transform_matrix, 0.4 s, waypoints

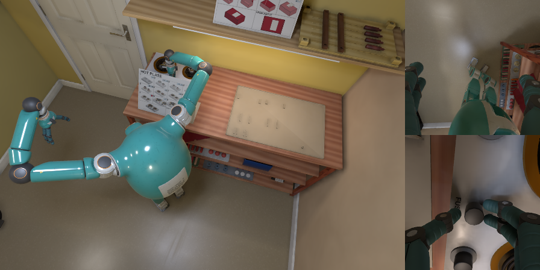R 444 -472 953, 1 -1 -100, 71 -71 1, 30, tips 0 -24 145, 12 22 146, -12 23 146. L 362 320 1188, 0 0 -100, 47 -88 0, 126, tips 0 75 145, 12 -74 147, -12 -74 147. Base. Camera -570 153 2313, 33 -32 -89, -65 -76 3
right matrix: 0.706 0.708 0.008 0.444 0.708 -0.706 -0.007 -0.472 0.000 0.011 -1.000 0.953; gripper: 0.030; thumb: 0.000 -0.024 0.145; index: 0.012 0.022 0.146; middle: -0.012 0.023 0.146
left matrix: 0.880 0.475 -0.002 0.362 0.475 -0.880 -0.002 0.320 -0.003 0.001 -1.000 1.188; gripper: 0.126; thumb: 0.000 0.075 0.145; index: 0.012 -0.074 0.147; middle: -0.012 -0.074 0.147
base: 0.000 0.000 0.000

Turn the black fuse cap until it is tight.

right matrix: 0.022 1.000 0.008 0.443 1.000 -0.022 -0.007 -0.474 -0.007 0.008 -1.000 0.953; gripper: 0.029; thumb: 0.000 -0.023 0.145
left matrix: 0.885 0.465 0.002 0.362 0.465 -0.885 -0.003 0.320 0.000 0.004 -1.000 1.188
